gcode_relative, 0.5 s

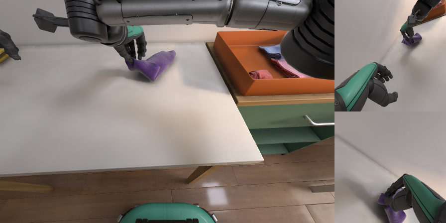R 625 119 876, 29 -3 -96, 95 -8 29, 0, tips 18 37 124, 22 52 126, 9 51 127, -13 47 121, -27 49 109. L 516 403 927, 12 -9 -99, -84 52 -15, 40, tips 15 -20 124, 21 -74 125, 4 -74 125, -13 -75 122, -28 -77 109. Base. Head 0 32. Camera 245 0 1087, 59 0 -80, 0 -100 0

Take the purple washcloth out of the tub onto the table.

T1 G91 G1 X-34.2 Y10.3 Z-11.0 A0.2 B1.9 C2.1 S0.0
T2 G91 G1 X0.0 Y0.0 Z0.0 A0.0 B0.0 C0.0 S40.0
